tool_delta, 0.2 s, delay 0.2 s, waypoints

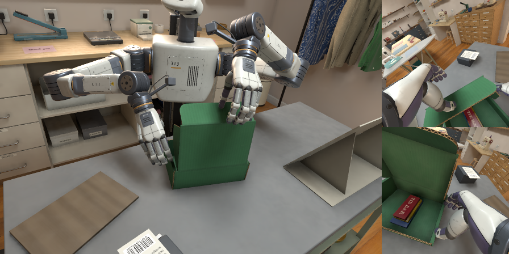R -28 477 597, 38 92 9, 21 1 -98, 66, tips 16 4 124, 21 85 125, 4 86 125, -13 88 122, -27 89 109. L 122 302 558, -22 97 -11, -18 7 98, 70, tips 15 -4 124, 21 -89 125, 3 -89 125, -12 -90 122, -27 -91 108. Base. Camera 562, 5 54 84, 100 -10 0

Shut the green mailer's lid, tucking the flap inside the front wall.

R497500518499498501497t500504501i500501500m500500500r500500500l500499500 L496546529505500500501t500501500i500500500m500500500r500500500l500500500 B500501500
